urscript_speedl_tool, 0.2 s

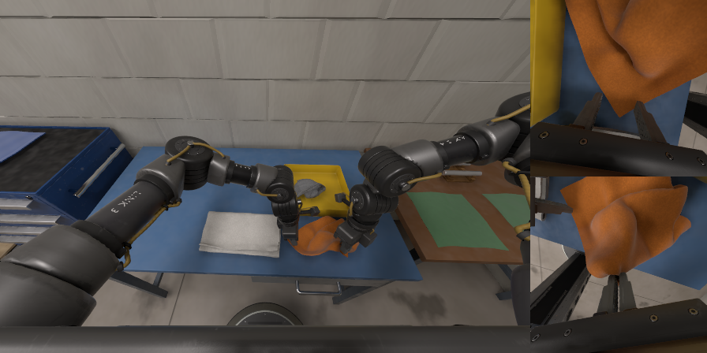R 243 537 196, 0 99 -17, 86 9 51, 5. L 111 644 283, 25 97 -4, -13 0 -99, 52. Base. Head 0 48. Camera 1516, 0 74 67, 100 0 0

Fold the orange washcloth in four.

speedl(in_tool([0.000, 0.000, 0.000, 0.00, 0.00, 0.00]), a=5) # right
rq_move(246) # right
speedl(in_tool([-0.010, 0.002, 0.055, 0.00, 0.00, 0.00]), a=5) # left
rq_move(134) # left
set_base([0.000, 0.000, 0.00])
set_head([0.00, 0.00])
